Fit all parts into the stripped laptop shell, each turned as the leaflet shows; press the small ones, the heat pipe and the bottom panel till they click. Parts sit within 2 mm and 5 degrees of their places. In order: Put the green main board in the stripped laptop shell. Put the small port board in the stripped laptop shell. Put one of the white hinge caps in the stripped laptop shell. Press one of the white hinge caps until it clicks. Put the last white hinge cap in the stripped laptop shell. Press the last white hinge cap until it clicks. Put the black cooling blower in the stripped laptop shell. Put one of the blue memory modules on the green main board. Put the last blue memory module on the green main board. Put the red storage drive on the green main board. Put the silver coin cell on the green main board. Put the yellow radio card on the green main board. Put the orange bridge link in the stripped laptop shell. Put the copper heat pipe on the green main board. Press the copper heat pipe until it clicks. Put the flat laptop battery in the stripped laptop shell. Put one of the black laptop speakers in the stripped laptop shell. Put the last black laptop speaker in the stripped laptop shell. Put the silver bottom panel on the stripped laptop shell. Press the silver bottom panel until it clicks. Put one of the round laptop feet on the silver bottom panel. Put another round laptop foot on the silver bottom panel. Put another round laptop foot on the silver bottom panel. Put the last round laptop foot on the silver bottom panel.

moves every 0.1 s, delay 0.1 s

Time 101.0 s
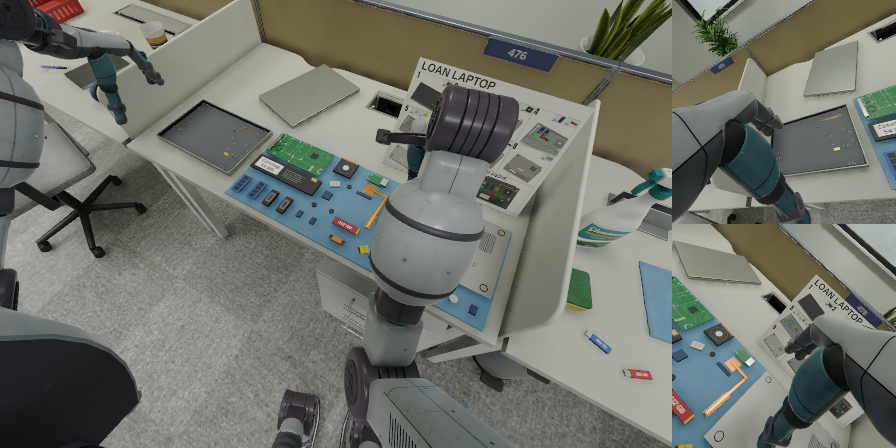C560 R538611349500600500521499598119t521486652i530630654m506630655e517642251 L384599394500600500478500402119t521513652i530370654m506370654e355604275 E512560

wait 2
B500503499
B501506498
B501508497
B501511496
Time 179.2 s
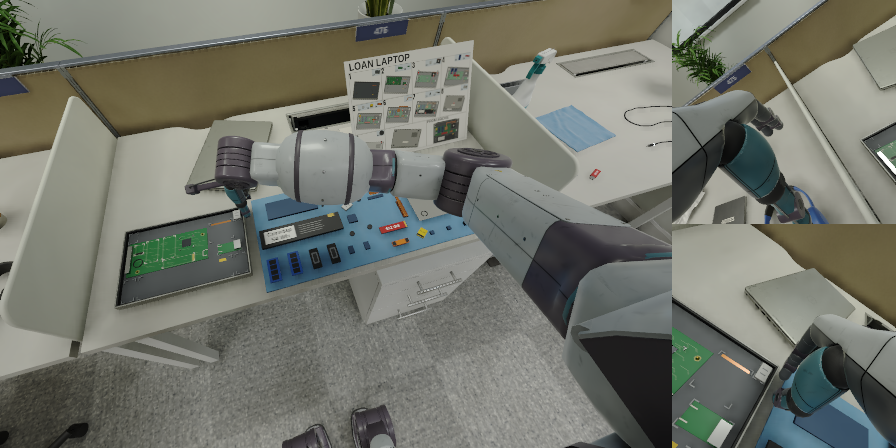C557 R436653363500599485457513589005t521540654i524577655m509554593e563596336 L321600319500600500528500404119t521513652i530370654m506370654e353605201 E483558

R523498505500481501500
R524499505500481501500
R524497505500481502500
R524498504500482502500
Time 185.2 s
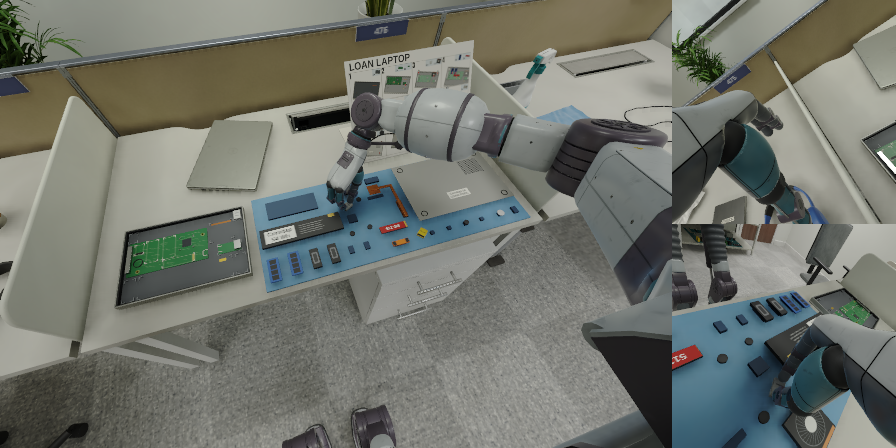C557 R504660373505600496427501432000t522544653i524572656m509554593e605579332 L321600319500600500528500404119t521513652i530370654m506370654e353604201 E483558

hold
Rt500505499i501494498m500500499
Rt500510497i501491496m500499496
Rt501513496i502488495
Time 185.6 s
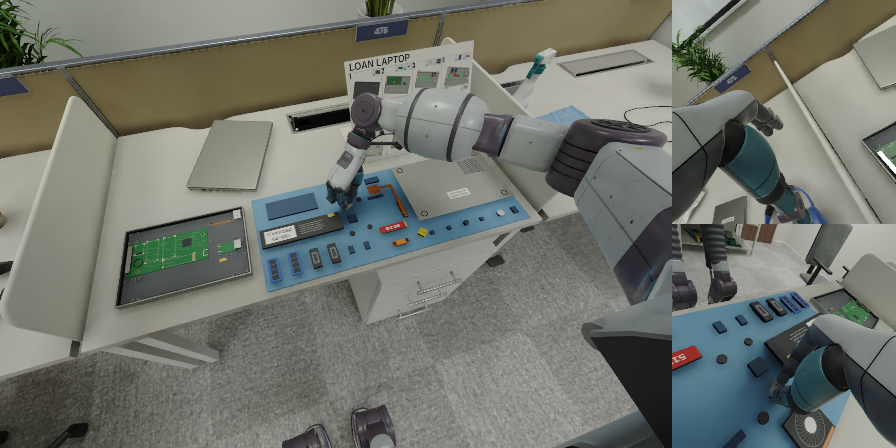C557 R504660373505600496427501432000t521544654i525569655m509554591e605579332 L321600319500600500528500404119t521513652i530370654m506370654e353604201 E483558

R501501500m500500496
Rm500500496
R500502501m500500496
Rm500500496
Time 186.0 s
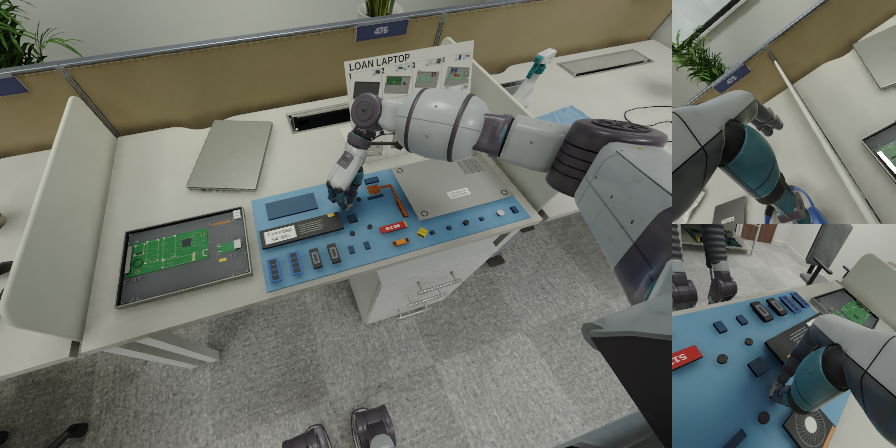C557 R504660373505600496427501432000t521544653i525570655m509554586e605579332 L321600319500600500528500404119t521513652i530370654m506370654e353604201 E483558

hold
Rm500500496
hold
Rm500501497
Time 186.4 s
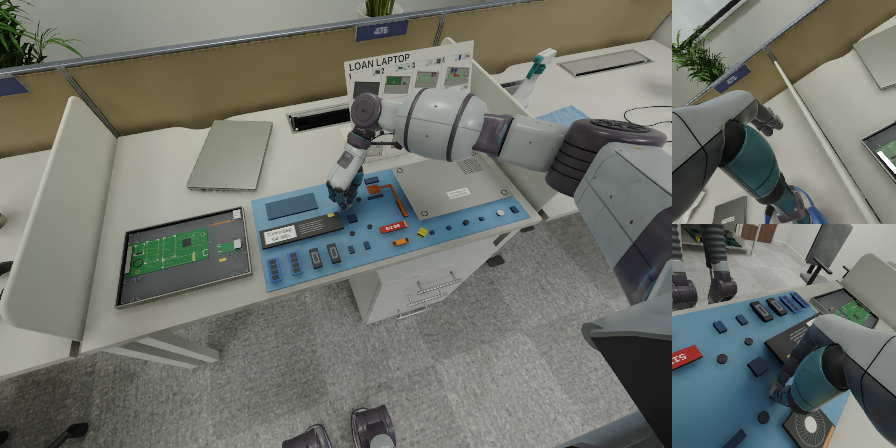C557 R504660373505600496427501432000t521544653i525570655m509554581e604579332 L321600319500600500528500404119t521513652i530370654m506370654e353604201 E483558

hold
R499496500500501500500
R498489500500502500500m500501498
R489484499500506500500
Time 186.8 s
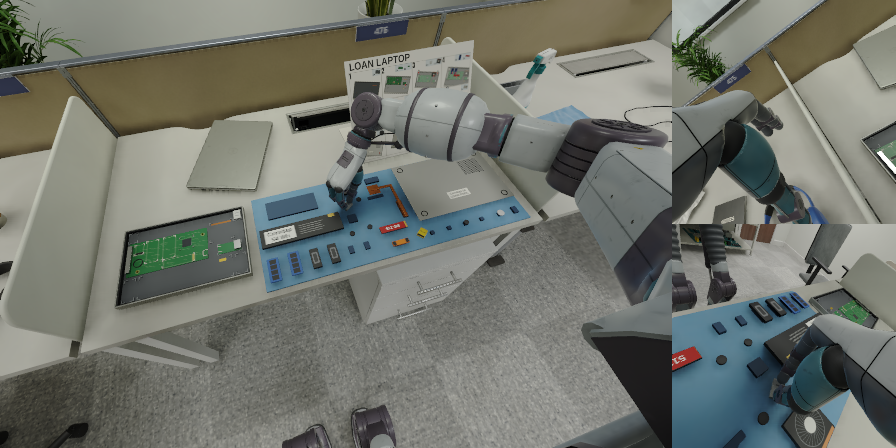C557 R504658372505600495426501433000t521544653i525570655m509555579e605579332 L321600319500600500528500404119t521513652i530370654m506370654e353604201 E483558

R475483495500512499500
R461486492499516499500e491499505
R453491492499518500500e487501506
R451495492500519500500e485504506
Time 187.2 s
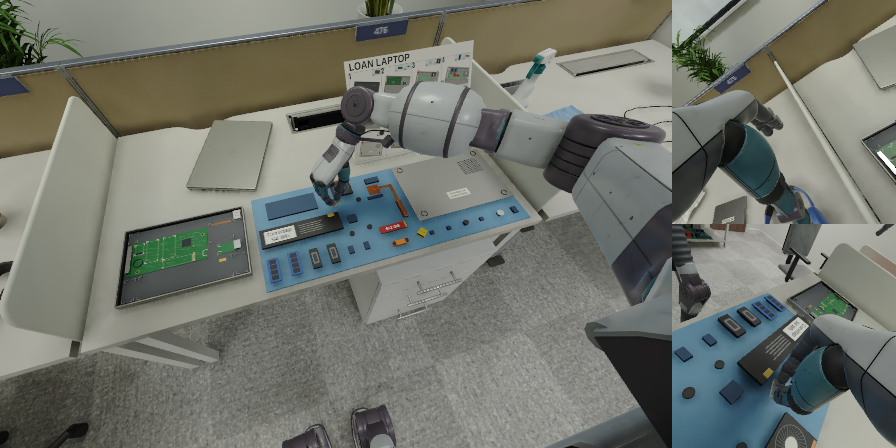C557 R490652370505600493413501450000t520544653i525570655m509556578e601578334 L321600319500600500528500404119t521513652i530370654m506370654e353604201 E483558

R451498491500520500500e484505505
R451499490500520501500e483505505
R451499490500520501500e481505506
R450500490500519501500e479506506
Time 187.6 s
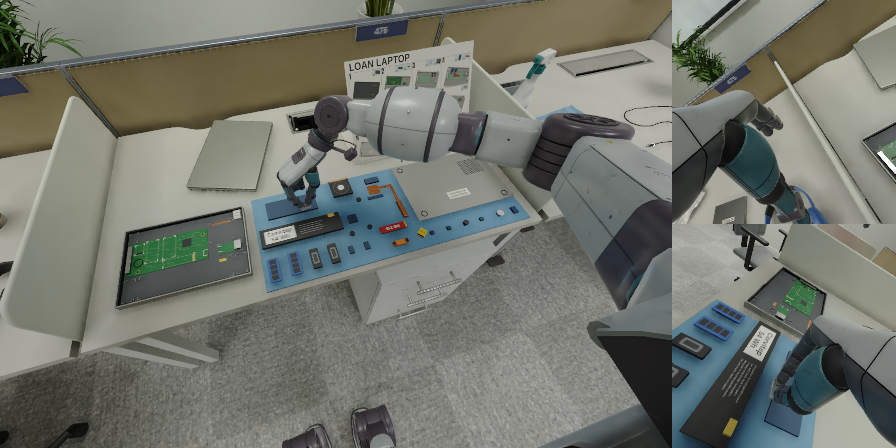C557 R469651366504600491403502477000t520544653i525570655m509556578e593580337 L321600319500600500528500404119t521513652i530370654m506370654e353604201 E483558

R450499491500519501500e476505507
R450499491500520501500
R450499490500520501500
R450499490501520501500
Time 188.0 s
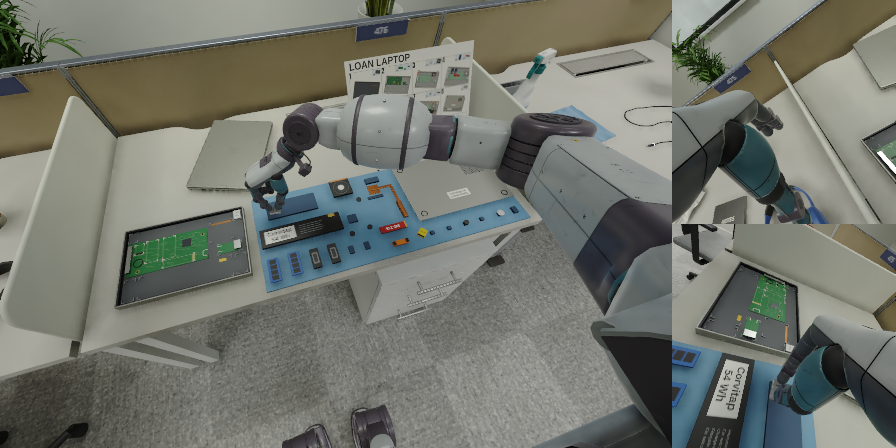C557 R448651362501599489400502505000t520544653i525570655m509556578e582583340 L321600319500600500528500404119t521513652i530370654m506370654e353604201 E483558

R451499490501520501500
R451500490501520501500e464511502
R450500491500519501500e460512501
R450499491501519500500
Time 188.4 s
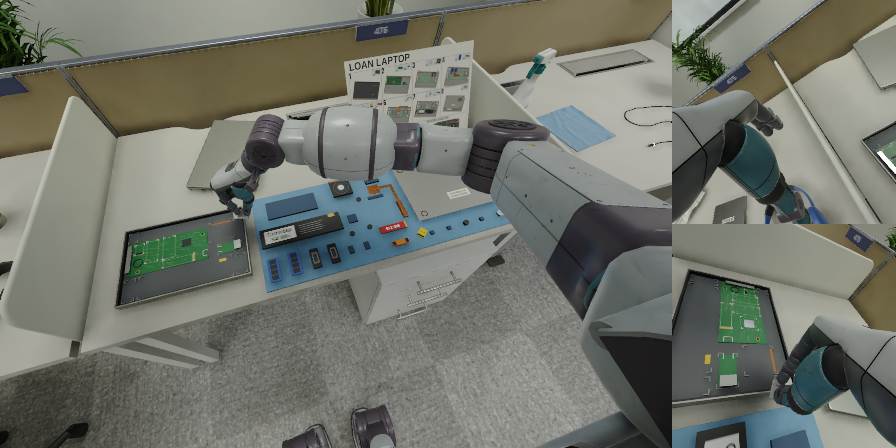C557 R427650358498599489406502533000t520544653i525570655m509556578e566587341 L321600319500600500528500404119t521513652i530370654m506370654e353604201 E483558

R450500491501520500500
R450500491501520501500
R450500490501520501500e450516490
R450499490501520500500e448513489
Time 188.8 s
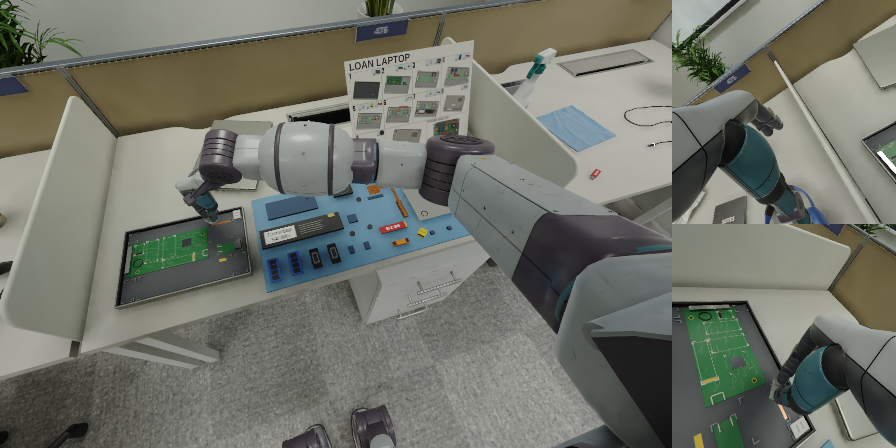C557 R406650355494599489419502558000t520544653i525570655m509556578e546594338 L321600319500600500528500404119t521513652i530370654m506370654e353604201 E483558

R450500490501520500500e445512486
R451501490501520500500e444511483
R450500491501520500500e443507481
R450501490501520500500e441502480
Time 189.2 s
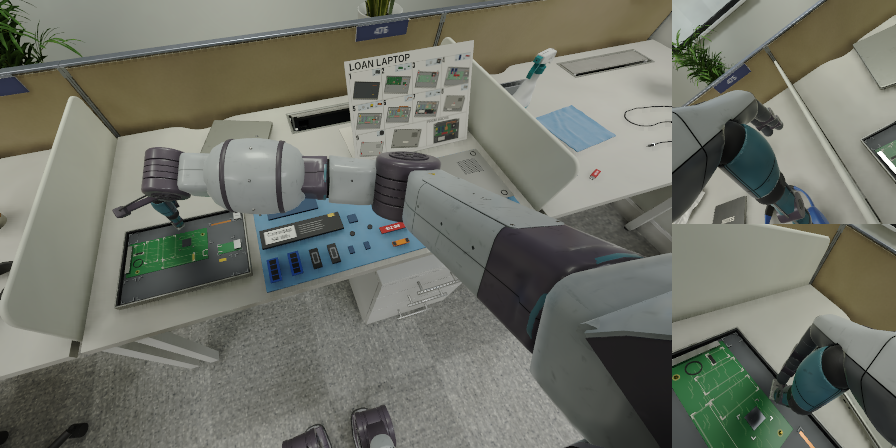C557 R385650351491599490438502579000t520544653i525570655m509556578e523598332 L321600319500600500528500404119t521513652i530370654m506370654e353604201 E483558

R450502489501520500500e440487486
R452503489502519500500e440474489
R455505492502518500500e442478483
R464509493501515500500e452491477
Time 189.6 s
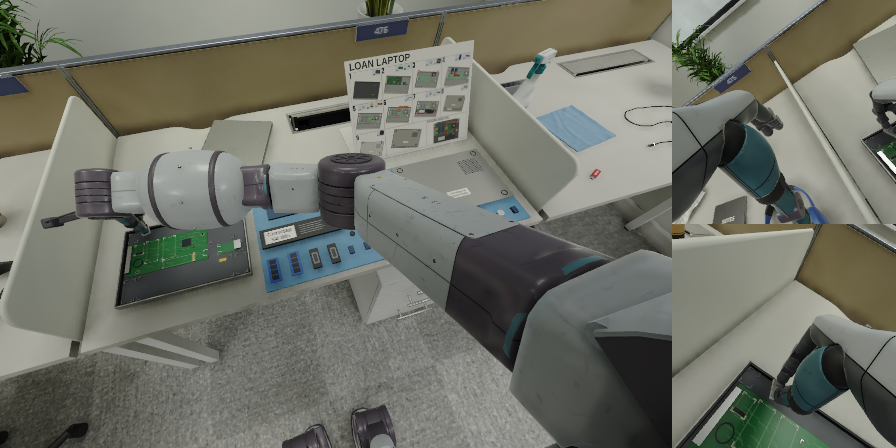C557 R365651347488599493462502593000t520544653i525570655m509556578e498591326 L321600319500600500528500404119t521513652i530370654m506370654e353604201 E483558

R476514495501511500500e467501478
R488511498501507501500e482502485
R497507499e493502494
R500501500501501500500
